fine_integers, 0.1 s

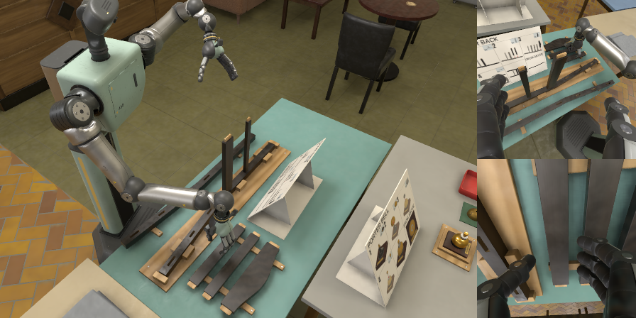R 613 -262 103, -5 -16 -99, 96 -28 0, 56, tips 0 -38 145, 23 36 147, 0 36 147, -23 36 147. L 422 234 527, 42 -60 -68, -74 -66 13, 126, tips 0 76 145, 23 -74 147, 0 -74 147, -23 -74 147. Base. Camera 914 -978 1375, -21 67 -71, 94 33 3
61334,-26240,10296,24238,18260,-2051,5559,0,-3763,14479,2303,3569,14690,0,3567,14690,-2303,3564,14691,42221,23356,52650,23448,-9683,9428,12610,0,7575,14485,2303,-7410,14652,0,-7410,14652,-2303,-7410,14652,0,0,0

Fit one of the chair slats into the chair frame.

61405,-26296,9530,24238,18259,-2049,5565,0,-3756,14516,2303,3538,14640,0,3536,14641,-2303,3533,14641,42236,23384,52642,23453,-9693,9440,12610,0,7576,14485,2303,-7410,14652,0,-7410,14652,-2303,-7410,14652,-17,19,2
